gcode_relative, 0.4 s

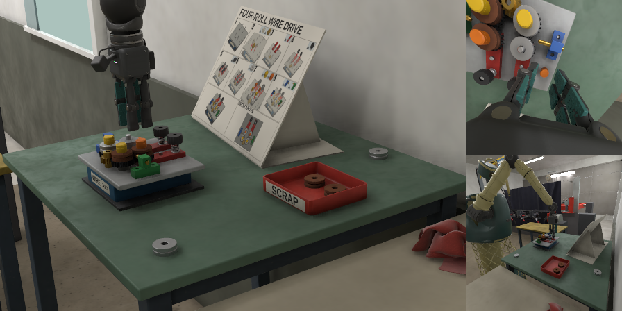R 697 -37 971, 0 0 -100, 34 94 0, 33. Base. Camera -262 -1078 1379, 73 60 -34, 62 -78 -5

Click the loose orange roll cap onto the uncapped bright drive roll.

G91 G1 X0.3 Y0.1 Z-14.1
